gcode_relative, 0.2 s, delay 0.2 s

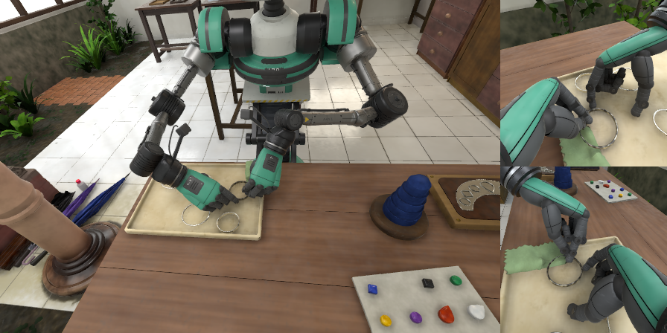R 569 -120 21, -42 27 -87, 54 84 -1, 41, tips 14 8 124, 15 85 126, 6 44 74, -10 40 66, -22 39 59. L 562 -63 27, 0 -50 -86, -100 1 -1, 0, tips 7 -47 121, 18 -42 122, 6 -44 66, -10 -42 58, -22 -41 53. Base. Camera 951 39 515, -70 -14 -70, -11 99 -9

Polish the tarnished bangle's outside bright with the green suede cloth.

T1 G91 G1 X-0.1 Y-0.8 Z1.1 A0.0 B0.0 C0.0 S47.7
T1 M100 (thumb) 1.5 -8.8 1.0
T1 M100 (index) 0.3 8.8 0.6
T2 G91 G1 X-0.2 Y0.0 Z2.4
T2 M100 (thumb) -0.2 0.8 -0.5
T2 M100 (index) 1.4 -0.1 0.8
T2 M100 (middle) 0.0 0.1 -1.3
T2 M100 (ring) 0.0 -0.5 -1.2
T2 M100 (little) -1.1 -0.6 -0.7
